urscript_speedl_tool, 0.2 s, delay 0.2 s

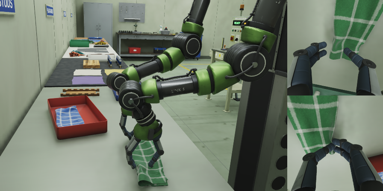R -42 462 974, -7 100 -2, -96 -8 -26, 0, tips 0 -9 143, 12 1 145, -12 2 145. L 12 443 722, -12 99 -2, 97 13 21, 43, tips 0 31 145, 12 -30 147, -12 -29 146. Base. Camera 1316, 1 29 96, 100 -4 0

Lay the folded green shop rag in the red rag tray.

speedl(in_tool([0.000, 0.000, 0.000, 0.00, 0.00, 0.00]), a=5) # right
rq_move(255) # right
set_thumb([0.000, 0.000, 0.000]) # right
set_index([0.000, 0.000, 0.000]) # right
set_middle([0.000, 0.000, 0.000]) # right
speedl(in_tool([-0.004, -0.002, 0.034, -0.15, 0.00, 0.04]), a=5) # left
rq_move(168) # left
set_thumb([0.000, 0.000, 0.000]) # left
set_index([0.000, 0.000, 0.000]) # left
set_middle([0.000, 0.000, 0.000]) # left
set_base([0.000, 0.000, 0.00])
